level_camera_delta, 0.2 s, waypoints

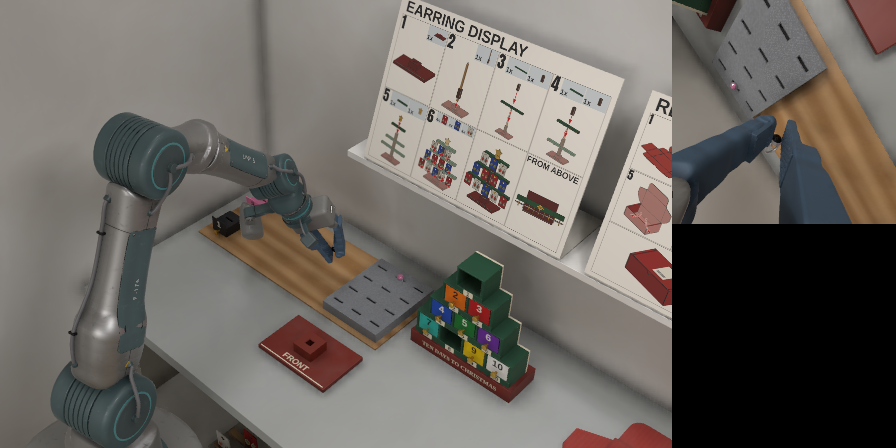R -11 1191 1409, 42 89 19, -91 40 12, 12. Base. Camera 1277, 0 62 78, 100 0 0

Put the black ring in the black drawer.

R515495497481474480497 B500500500
